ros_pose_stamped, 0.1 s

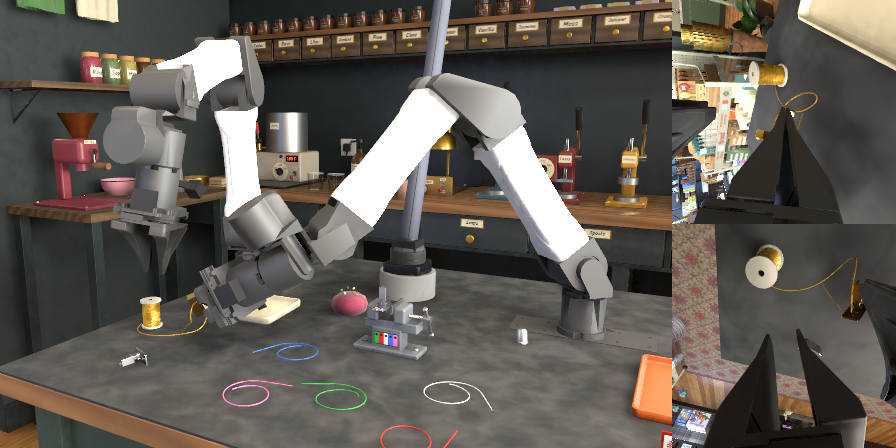R 360 -250 966, 17 -10 -98, -41 89 -17, 22. L 319 -184 913, 8 -88 -46, -9 45 -89, 1. Camera 975 381 1179, -87 -47 -18, -47 88 0
right_pose: {position: {x: 0.3596, y: -0.2497, z: 0.9658}, orientation: {x: -0.219, y: 0.971, z: -0.069, w: 0.072}}
right_gripper: {position: 0.0220}
left_pose: {position: {x: 0.3195, y: -0.1843, z: 0.9128}, orientation: {x: -0.059, y: 0.852, z: -0.519, w: 0.012}}
left_gripper: {position: 0.0007}

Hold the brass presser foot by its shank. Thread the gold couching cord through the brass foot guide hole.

right_pose: {position: {x: 0.3622, y: -0.2465, z: 0.9644}, orientation: {x: -0.127, y: 0.991, z: -0.012, w: 0.038}}
left_pose: {position: {x: 0.3237, y: -0.1842, z: 0.9152}, orientation: {x: -0.103, y: 0.851, z: -0.513, w: 0.044}}
left_gripper: {position: 0.0000}
